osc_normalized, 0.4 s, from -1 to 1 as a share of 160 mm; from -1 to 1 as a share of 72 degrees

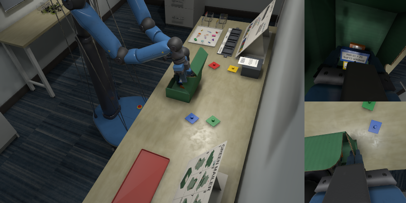R 611 -119 1002, 23 3 -97, 7 -100 -1, 6. L 568 3 855, 7 1 -100, -100 -3 -7, 84. Base. Camera 969 -1069 1923, -36 58 -73, 89 44 -8

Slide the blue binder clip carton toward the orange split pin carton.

[0.000, 0.000, 0.000, 0.000, 0.000, 0.000, 0.93, 0.002, 0.011, 0.001, 0.000, 0.000, 0.000, -1.00, 0.000, 0.000, 0.000]
